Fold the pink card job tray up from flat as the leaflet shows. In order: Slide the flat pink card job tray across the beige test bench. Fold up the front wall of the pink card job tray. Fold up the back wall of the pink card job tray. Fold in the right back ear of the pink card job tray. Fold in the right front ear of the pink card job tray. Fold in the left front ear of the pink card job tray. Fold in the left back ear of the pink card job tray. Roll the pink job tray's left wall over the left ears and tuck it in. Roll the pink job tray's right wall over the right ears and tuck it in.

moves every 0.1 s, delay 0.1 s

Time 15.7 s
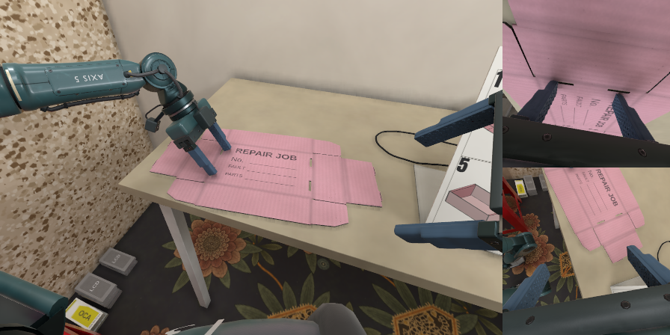C542 R543547295469581550543466583110e627517237 L481590352548586483535499594078e398534312 E517542

R483511507 L491504488499510501500
R467521513 L491503489499509501500
R459526516 L495499492499506501500
R458527517501500500500e470491549 L498493495
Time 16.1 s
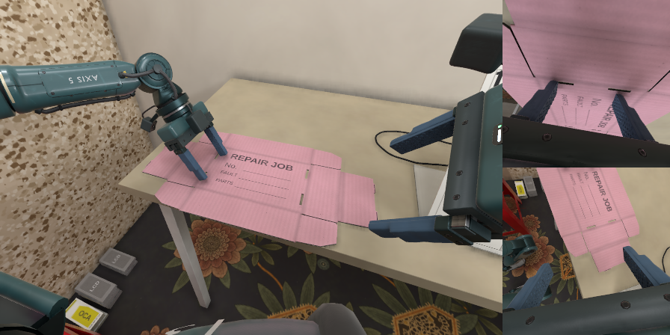C542 R534553299469581549543466583100e620515251 L478590349545587478545499589078e397534311 E517542

R458527516e466493547 L499485499
R458526516501500500500 L498481501500502500460
R458526516501500500500 L502488499504510500460
R459527517 L506496497508519499460
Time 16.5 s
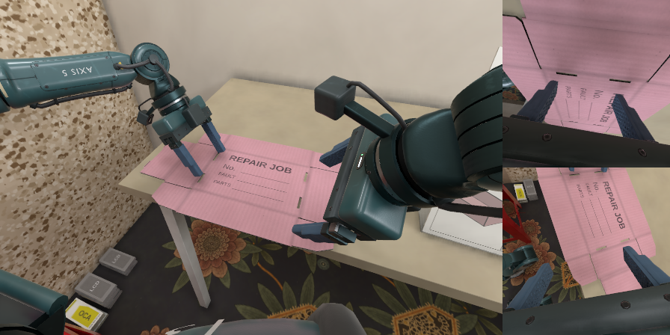C542 R513566307470581550543464583100e604514271 L478584348543587477551497586066e397532311 E517542

R459527517501500500500 L508501495510524499460
R459527516e456510531 L508502495511524499460
R459526516501500500500 L508502495511524499460
R462524515 L508502495511524499461
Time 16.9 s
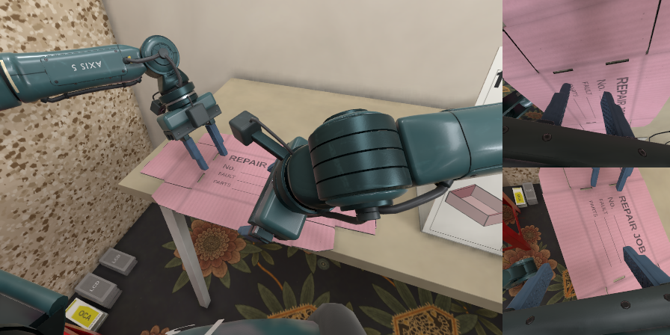C542 R498577313470581551543464583100e585519285 L481585346537590477575486565035e401532314 E517542

R476516510501500500500 L508502496511524499500e508496505
R491505504 L508502496511523500500
L509501495510523500500
L508502495510524499500
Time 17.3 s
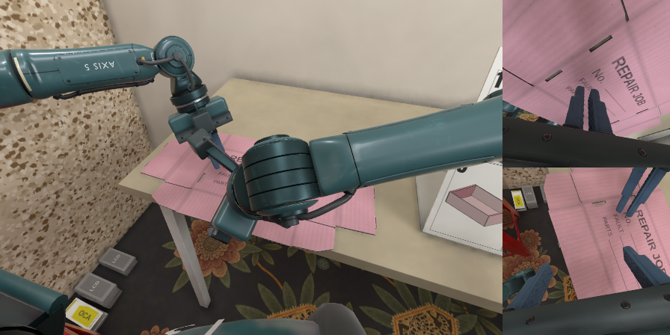C542 R489582317470580551543463582100e579521288 L485586344529594480594477527000e404531316 E517542

L508502496511524499500
L508501495511523499500
L508502495510523499500
L507502496510522499500
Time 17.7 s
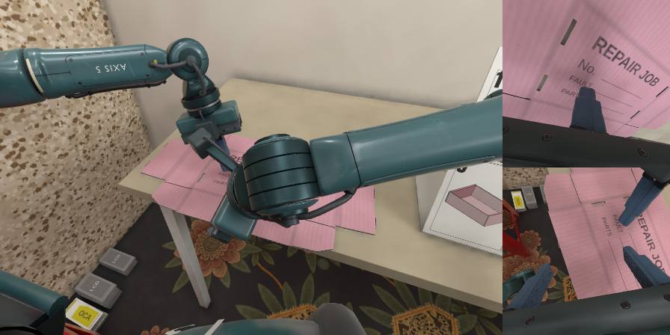C542 R489582317470580552543463582100e579521288 L488586342525596485596474493000e407531318 E517542

L505501498506514500500e504497502
L502500499502505500500e503496501
hold
hold
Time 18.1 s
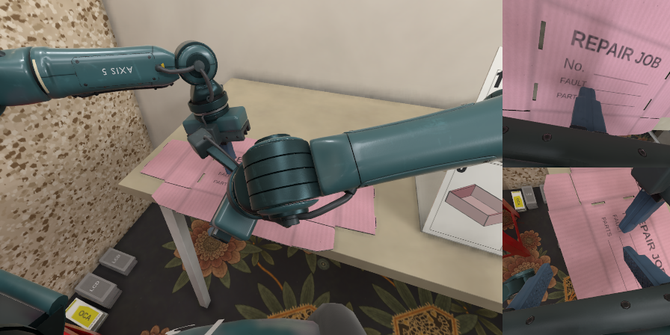C542 R489582317470580552543463582100e579521288 L490587341523597488593475475000e408530318 E517542

R505506502500496500500 L502508503500492500500
R510512504500492500500 L504516506500485500500
R512515505500491500500 L503518505500489500500
R511514504500491500500 L501514502500496500500
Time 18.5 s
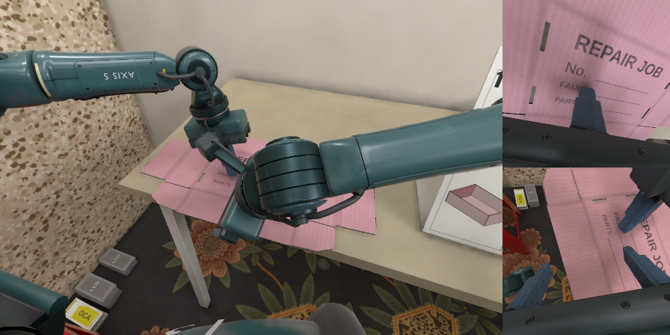C542 R492585318467580549537463585100e584524287 L491591342524597491596475487000e408532318 E517542

R507509502 L499511500
hold
hold
hold
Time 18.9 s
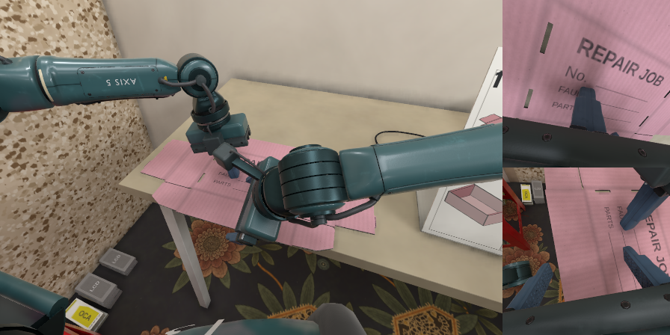C542 R495588319464580547531463587100e587526287 L491591343525597492596474488000e408532319 E517542

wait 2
R500501502
hold
R500501502
hold
R500500501
R500500502
R502500507 L499512499
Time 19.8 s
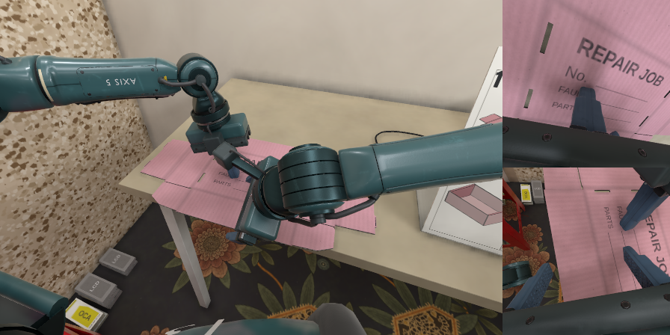C542 R495588319464580547531463587100e587526287 L491591343525597492596474488000e408532319 E517542

R504499512 L498514497
R504494510 L498515497
R502487507e502489497
R504483511499500500500
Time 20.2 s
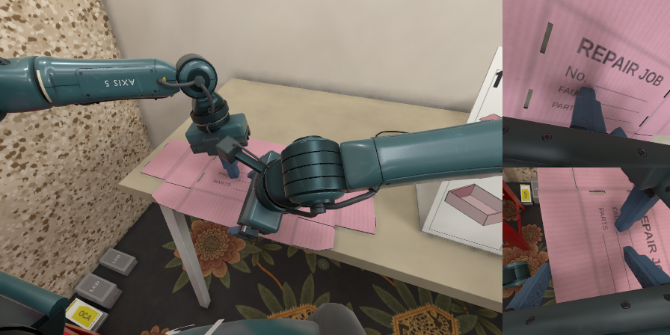C542 R495586322463581546531464588101e588524286 L491592343526596493596474488000e407532319 E517542

R505482515496500501500
R508484523491501503500
R511487531487502505500
R514493538485502505500
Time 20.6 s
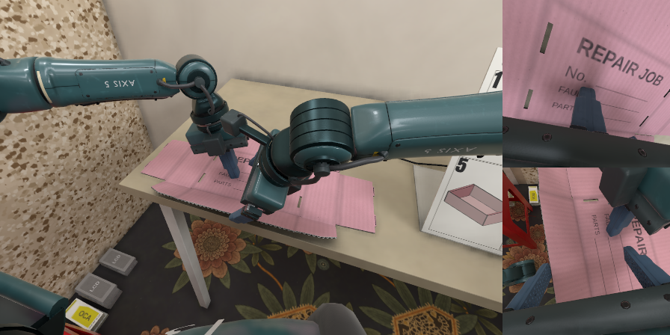C542 R497579328459585534531479593101e590523285 L491592344526596494596474488000e407533319 E517542

R514499540485501505500
R512503535491501503500
R510505529498501501500
R508508524
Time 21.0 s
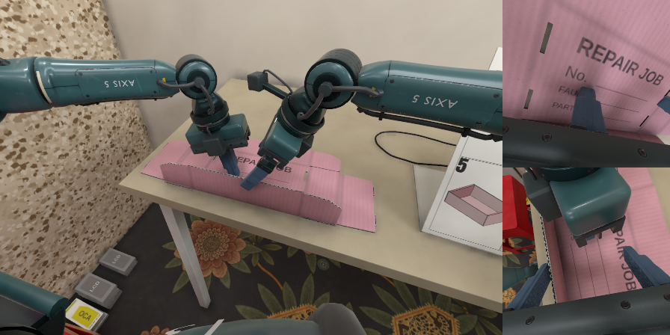C542 R502579341454587520532495595101e588530287 L491592343526596494596473488000e407532318 E517542

R507508522
R507500521
R508493521
R510500526498500500500
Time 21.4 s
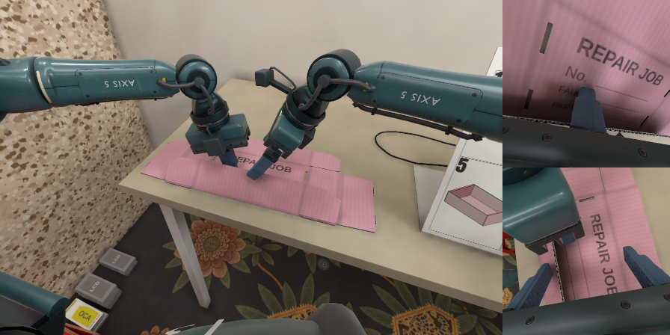C542 R504579348454586521533495594101e586531288 L491592343526596494596474488000e407533319 E517542

R511510532494500502500
R510514533492500503500
R509515530492501502500
R506519519495501501500
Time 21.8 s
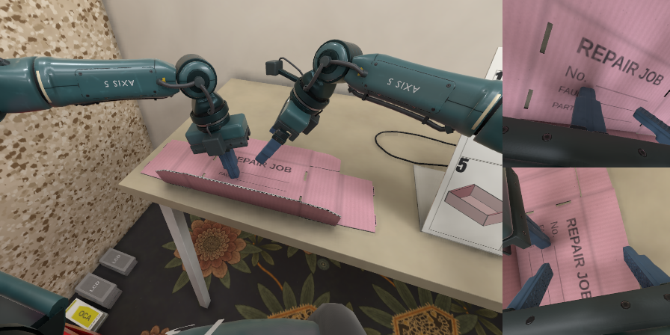C542 R509582360451586513533505594100e575538292 L491592343526596494596474488000e407532318 E517542

R503521509
R501518503
R499513501
R500507501
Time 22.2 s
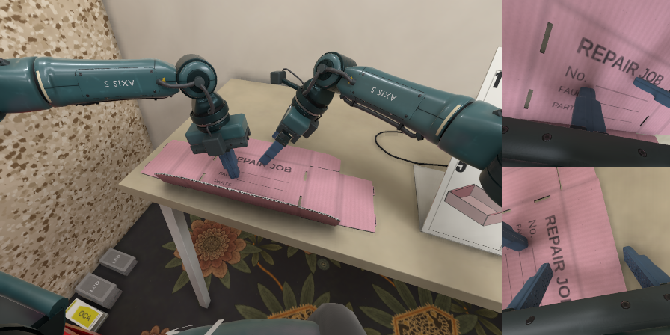C542 R510590364451586510533507594100e573542293 L491592343526596494596474488000e407532318 E517542

R500505500
hold
hold
R498503496 L499516498
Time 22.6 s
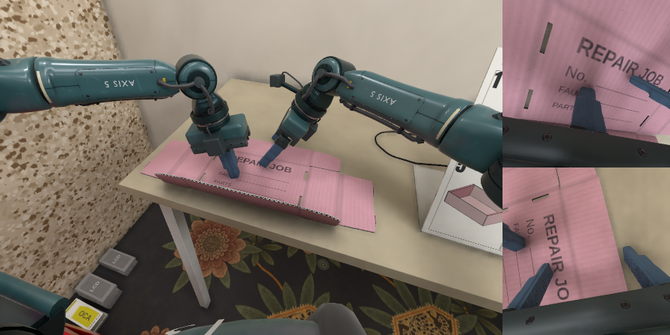C542 R510590364451586512533506594100e574542293 L491592343526596494596474488000e407533319 E517542

R497502492 L499518500
R497501491 L500520502
R497501492 L500521503
R497497492
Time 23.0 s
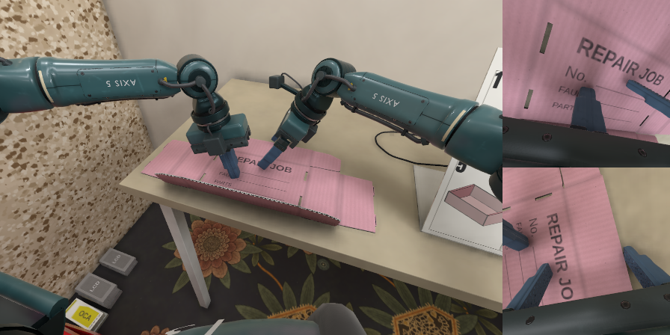C542 R510590362451586513534505594102e577541292 L491592343525596492596474488000e408533319 E517542

R496494492
R496492493
R495492492
R495491491
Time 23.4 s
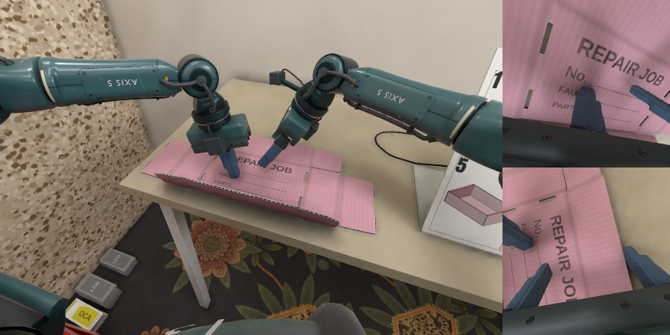C542 R510586361452586514534504594102e578539292 L491592343525596492596474488000e408533319 E517542

R495490490
R494489489
R495492490
R499506502
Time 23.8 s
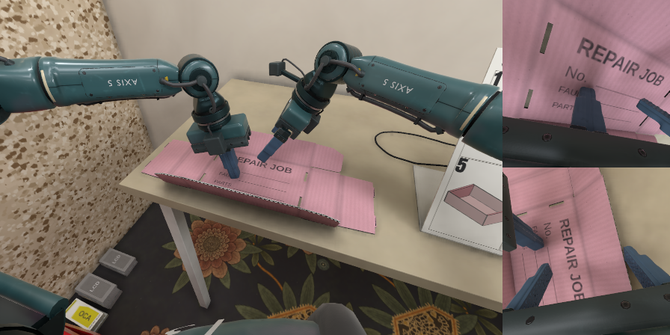C542 R509581359452586514534504594101e579536291 L491592344525596492596474488000e408533319 E517542

R503520515
R502523513497499501500
R501518505
R500510499
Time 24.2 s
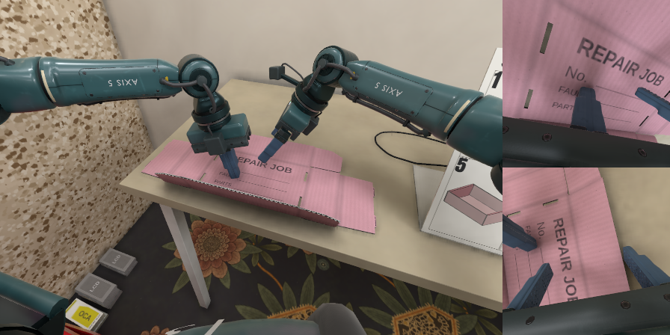C542 R509587362451586511533507594100e575541293 L491592344525596492596474488000e408533319 E517542

R499502496
R498493494
R496487490
R494483484
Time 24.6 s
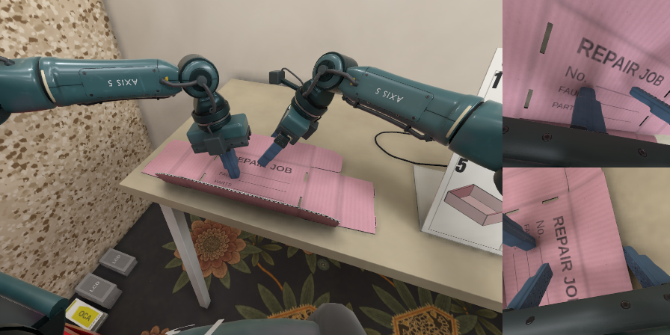C542 R509585361451586512533506594101e578539292 L491592343525596492596474488000e408533319 E517542

R492484478
R489489470
R488496465e515489494
R488502468
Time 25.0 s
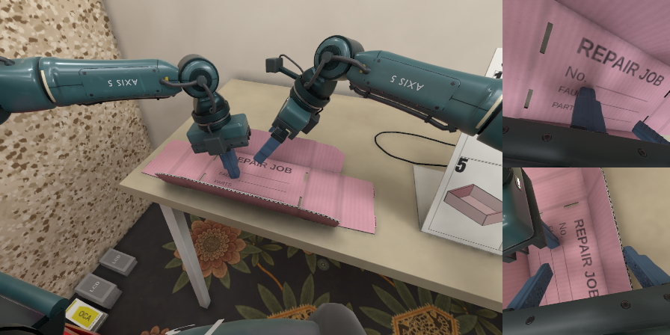C542 R506578351451586513533505594101e584533289 L491592344525596492596474488000e408533319 E517542

R490506474
R492509479
R493510484
R496509490
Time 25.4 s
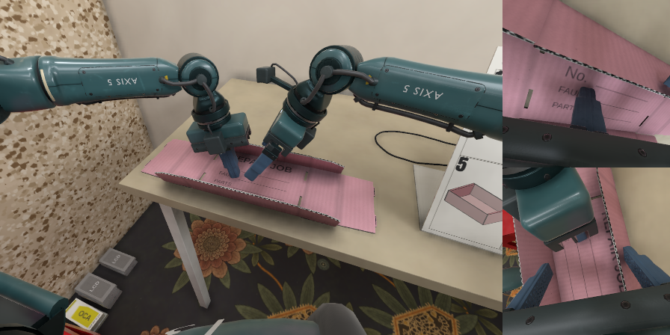C542 R502579340451586512533506594100e588532288 L491591344525596492596474488000e408533319 E517542

R498506497
hold
hold
hold
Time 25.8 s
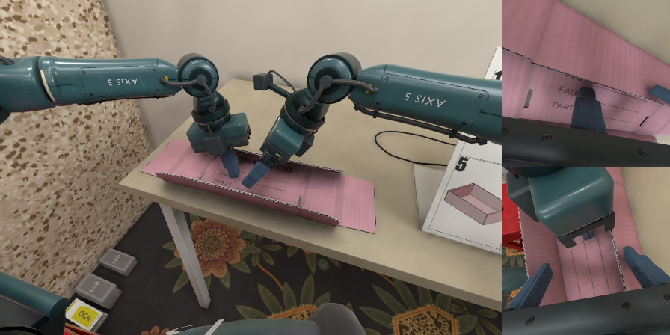C542 R501580339451586512533506594100e588532288 L491591344525596492596474488000e408533319 E517542

hold
R516500512
R534497523499500500460
R546501524502500499500
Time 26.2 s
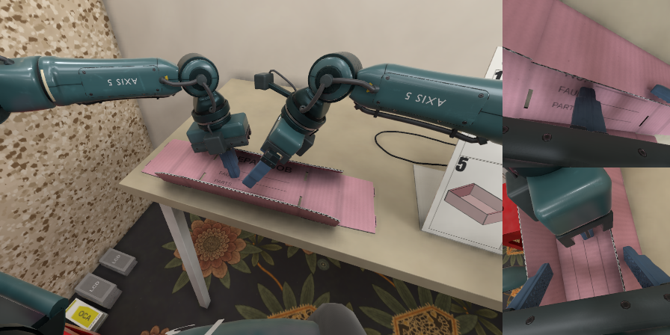C542 R506579342451586512533506594100e590533287 L491591344525596492596474488000e408533319 E517542

R550507518504500497500
R552510513502500494500 L500519503
R553511509498500491500 L500516502
R552513503496500489500 L500514501
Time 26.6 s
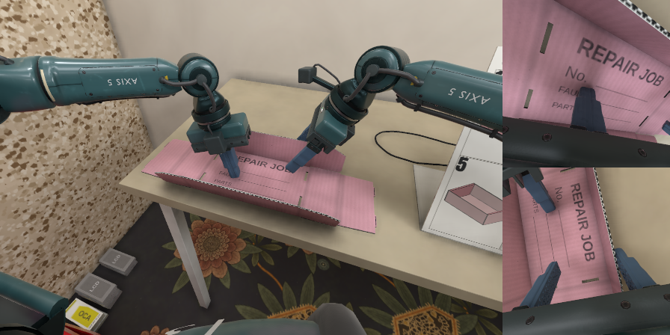C542 R527581348456589515533500594068e599534282 L491591344525596492596474488000e408533319 E517542

R547514494495500488500 L500511500
R523509482497500492500e513490489
R497504474e513493489
R479502471501500502500e510498492 L500511500
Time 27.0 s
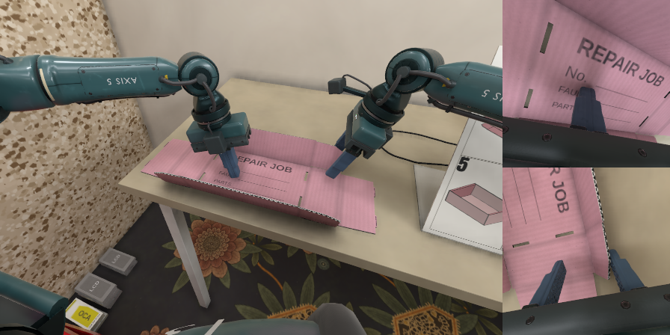C542 R541585342468594511533500594061e605531276 L491591343525597492596475488000e408532319 E517542

R470502475501500505500e506501495
R463502489502500509500e497505503
R460501504503500511500
R467501520503500509500
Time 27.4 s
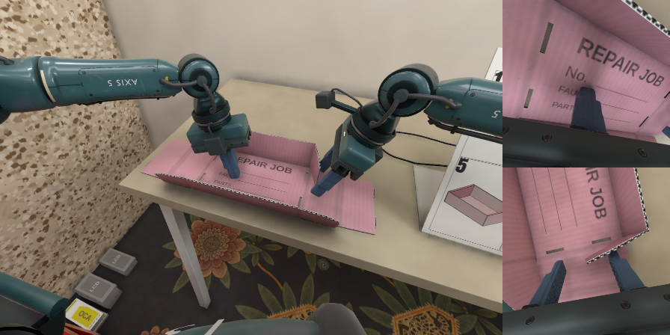C542 R528586335460590514533500594060e604533277 L491591343525597492596474488000e408532319 E517542

R478501529502500506500
R489501525
R499501512
R517501492499500497500
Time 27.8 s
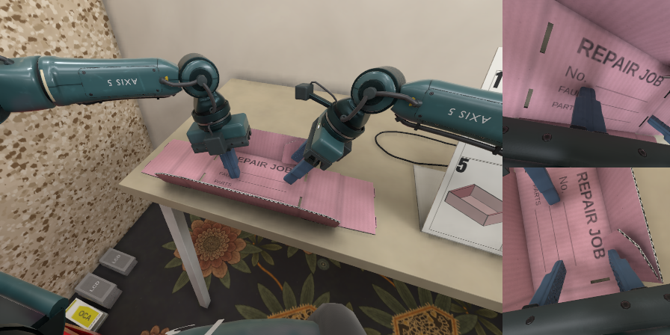C542 R520585344454587516533500594060e598536282 L491591343525597492596474488000e408532319 E517542

R534501475497500492500
R542501467496500488500
R542502465495500487500
R542502465495500487500
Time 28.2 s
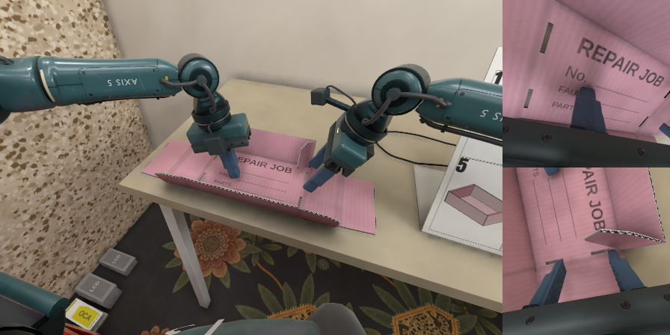C542 R534585333465593513533500594060e608531273 L491592343525597492596474488000e408533319 E517542

R539501465495500489500e520485476
R522501467497500493500e516490480
R504501470e510494486
R495501471e507498490
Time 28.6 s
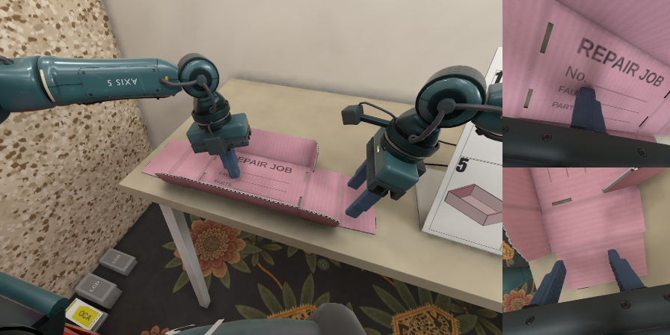C542 R546586318477597509533500594060e615527265 L491592343525597492596474488000e408533319 E517542

R492501474e506499492
R482501484500500502500e498499502
R471501498500500504500
R474501522501499506500
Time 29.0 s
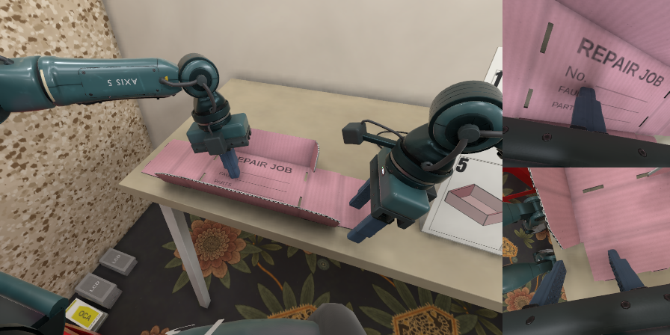C542 R539585309475596509534500594060e615527265 L491591343525597492596474488000e408532319 E517542

R484501543502499507500
R490501549502500507500
R490502545502501507500
R479502534503500509500
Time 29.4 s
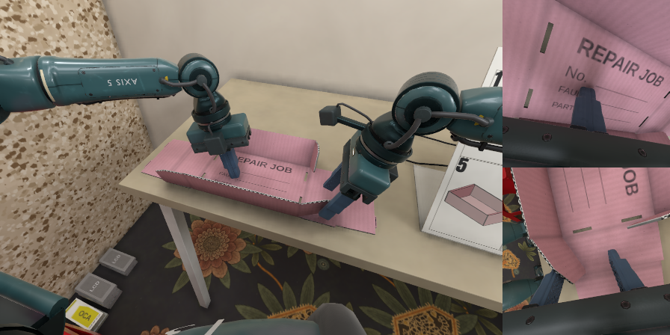C542 R532585328465593511533501594061e608532273 L491591343525597492596474488000e408532319 E517542

R467501523504500510500
R462500506504500509500e489505510
R466500493503501506500e491500507
R477501489e496498503
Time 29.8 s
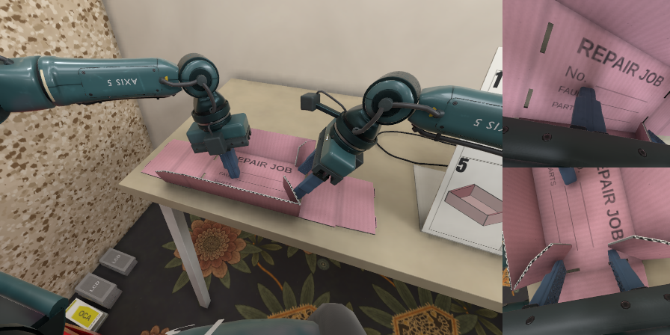C542 R519586332454588515533501595060e603535278 L491592343525597492596474488000e408533319 E517542

R490498493500500502500e498497501
R501480505500500501500e500491499
R509465514500500499540e497484500
R510467513498500493540e490479504
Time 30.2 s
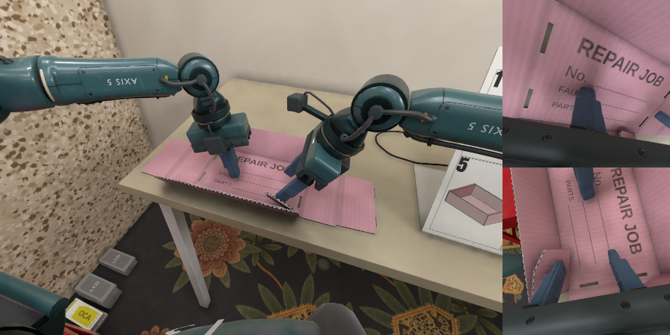C542 R516579331453587516533500594060e602530278 L491591343525597492596474488000e408532319 E517542

R509479507495500487540e481477509
R509487505494500484537
R512490504494500483500
R514495501494500483500
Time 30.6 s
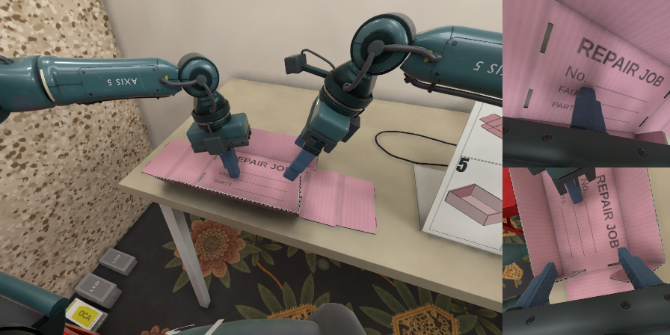C542 R520570334470595510533500594095e593521282 L491591343525597492596474488000e408532319 E517542

R516498499494500484500
R517501499494500484500
R516502499495500484500
R510502499497500490500
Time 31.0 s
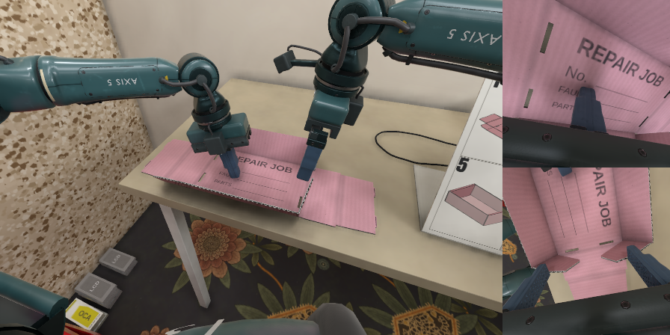C542 R527569333494600502533500594110e586515284 L491591343525597492596474488000e408532319 E517542

hold
hold
R500501502
R500502502
R500508501
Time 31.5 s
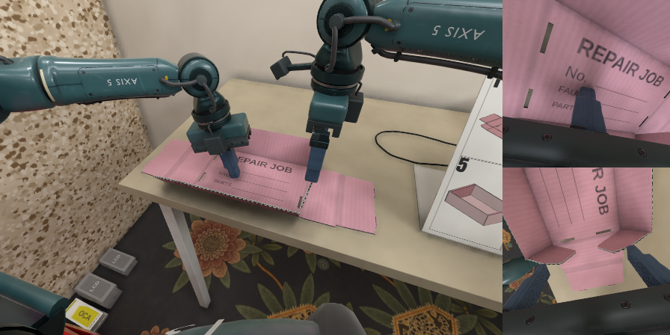C542 R528569333500600500533500594110e585515284 L491591343525597492596474488000e408532319 E517542

R501514501
R501513501
R500509501499500500487
R499506501
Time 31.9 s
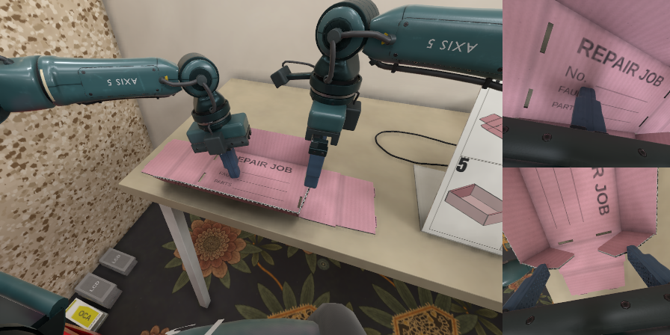C542 R529573333500600500533500594110e586517285 L491591343525597492596474488000e408532319 E517542

R500507501500500500475 L499508499
R500508501 L495492498499500502500
R500508500499500500480 L490474497500500504500
R500509500 L486460496501500504500e493480493
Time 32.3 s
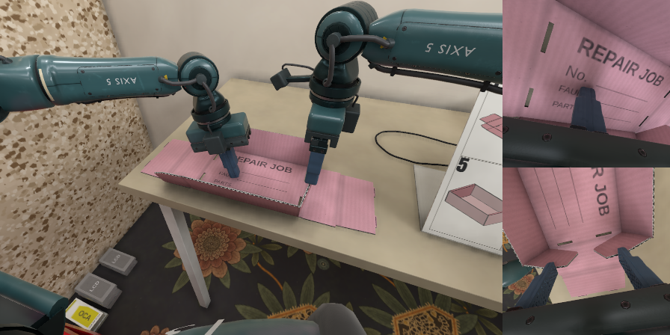C542 R529574333500600500533500594074e586517285 L489586342522597492597477489000e407530318 E517542

R500509500499500500484 L482459494501500504500
R500511500 L474470490501501504500
R500511500499500500484 L466481486501501504500
R500513500 L461491483501500504500
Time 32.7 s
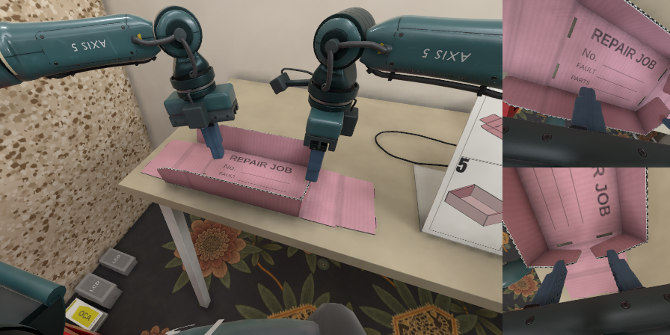C542 R529576333500600500533500594047e586518285 L478573338516598495598483487000e400525312 E517542

R500513500 L459498481501500504500
R500512500 L459501480501500504500
L462502482501500504500
L477502490500500503500
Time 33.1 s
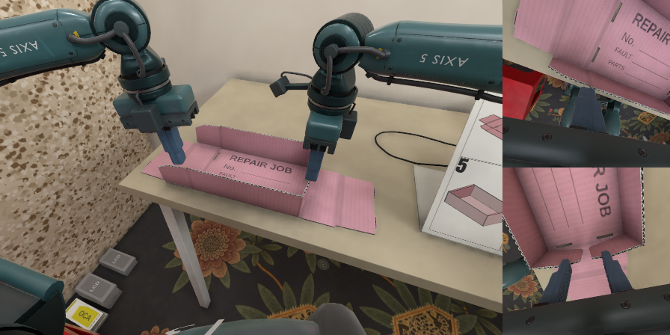C542 R529577333499600500533500594044e586519285 L463572331512599497598488487000e387529301 E517542

L492501498
hold
hold
hold
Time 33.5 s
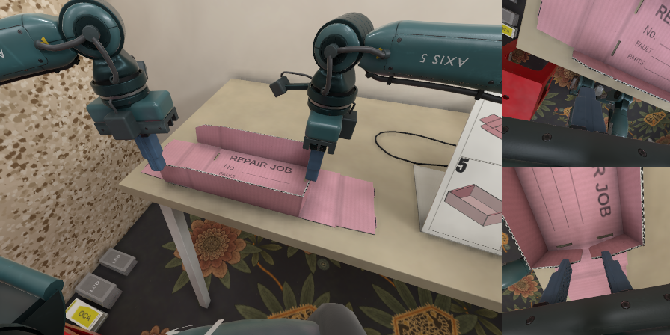C542 R528577333499600500533500594043e586519285 L459572329510599497599490487000e386529299 E517542

hold
hold
L500502502
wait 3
R501513500 L499522506500500501500
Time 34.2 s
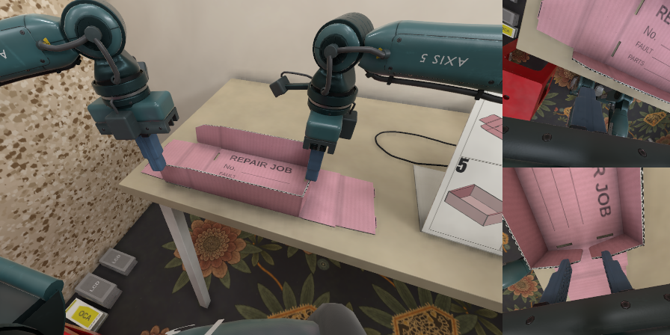C542 R528577333500600500533500594043e586519285 L459573329510599497599490487000e386529299 E517542

R501515500 L498541512e499508501
R500515500499500499500 L500537519500500501500e506503507
L506521526e511500513
L518509531500500498500
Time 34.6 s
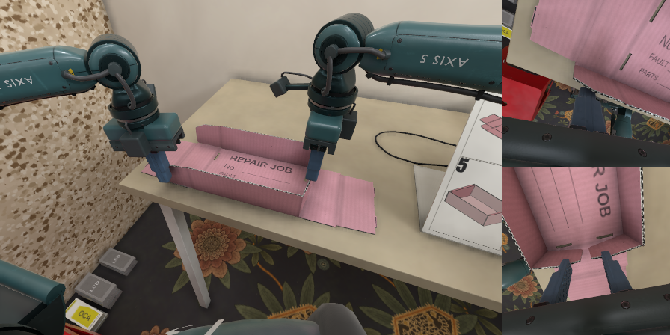C542 R529577333500600501533499594043e586519285 L459585335508600497599491487000e388531303 E517542

L529508530498500496500
L537508518497499493500
L539508502496499491500
L534503487497500491500
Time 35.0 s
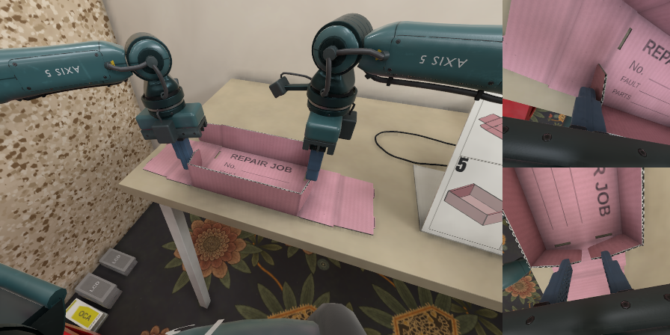C542 R529577333501600502533498594043e586518285 L471586343516598494598483488000e397531311 E517542

L524500479498500493500
L513500482
L503500493
L491500513500500502500
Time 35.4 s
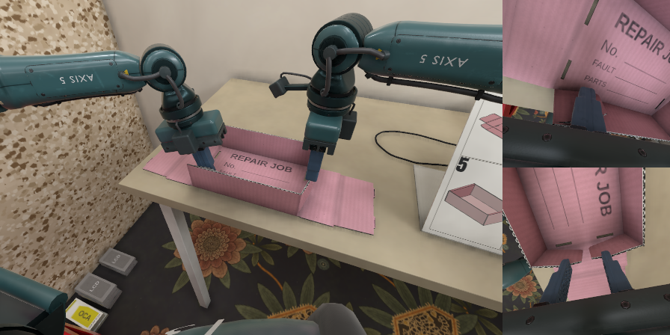C542 R529577333500600501533499594043e586518285 L480586336524597492596475488000e397531311 E517542

L481501529501500505500e502495501
L477501538502500507500
L476501540503500509500
L476502539503500509500
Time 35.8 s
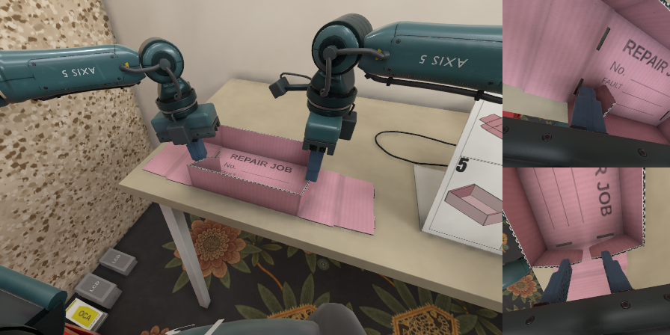C542 R528577333500600501533499594043e586519285 L472586348517598494598483488000e399530313 E517542

L477501539503500509500
L477501539503500509500
L478502540503500509500
L486502545
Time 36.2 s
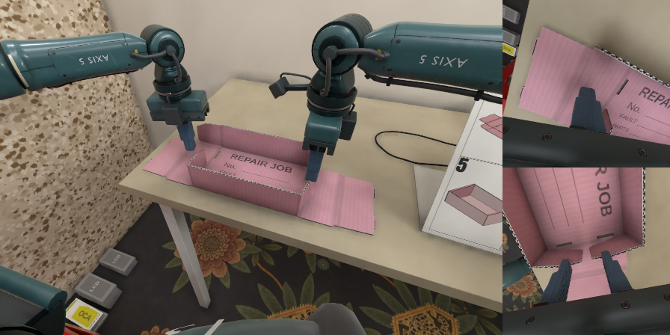C542 R528577333500600501533499594043e586519285 L462586365503600499599496487000e405529317 E517542

L498501547
L516501533500500499500
L529502514500500497500e525497511
L528502489499500495500e505496502
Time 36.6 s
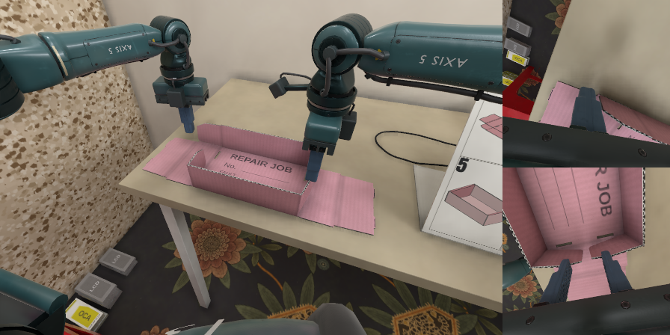C542 R528577333500600501533499594043e586519285 L464586380502600499599498487000e417529323 E517542

L520501470498500494500e484501493
L513501459498500493500e473504488
L513502457497500493500e476502488
L521501466497500492500
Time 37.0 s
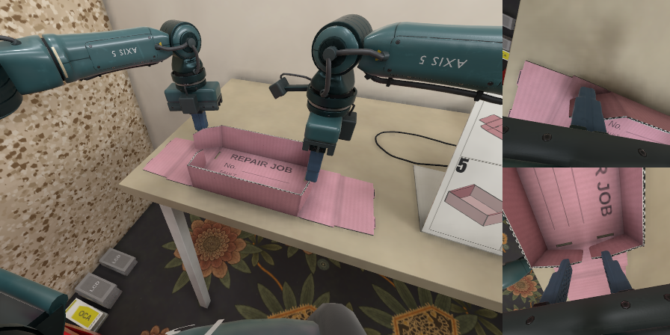C542 R528577333500600501533499594043e586519285 L472586367511599497599489487000e408530319 E517542

L532501478496500490500
L536501493496500491500
L532502504497500494500
L521501509
